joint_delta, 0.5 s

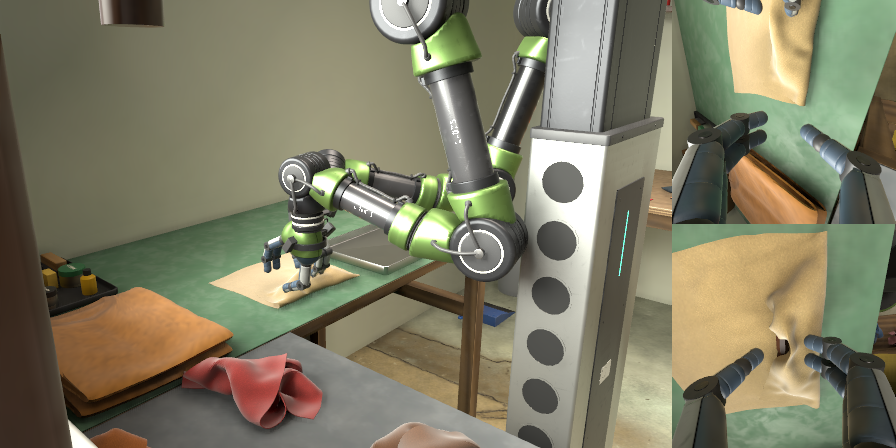R joints -51 12 92 -31 -79 -129, 436 133 48, 0 0 -100, -100 1 0, 44, tips 0 -31 146, 12 30 147, -12 30 147. L joints 15 -25 134 0 -111 -15, 367 273 85, 62 -1 -79, -79 0 -62, 36, tips 0 27 145, 12 -26 146, -12 -26 146. Torso joints 602. Base. Camera -468 974 534, 66 -69 -30, -72 -69 -1

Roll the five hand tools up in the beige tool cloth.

R509505493504507493501t500500500i500500500m500501500 L473509494448518450508t500504500i500496500m500496500 B500500500
